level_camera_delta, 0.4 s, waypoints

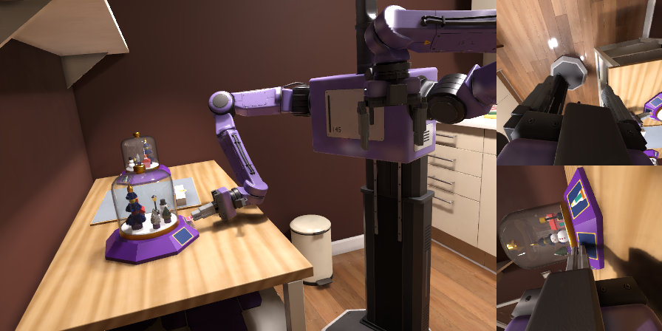R -209 408 1043, -92 19 -35, 17 98 7, 1. L 276 157 705, 0 100 0, -100 0 10, 94. Base. Camera 459, -3 24 97, 99 10 0

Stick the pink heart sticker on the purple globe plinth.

R494504498499500499504 L500500500 B500500500
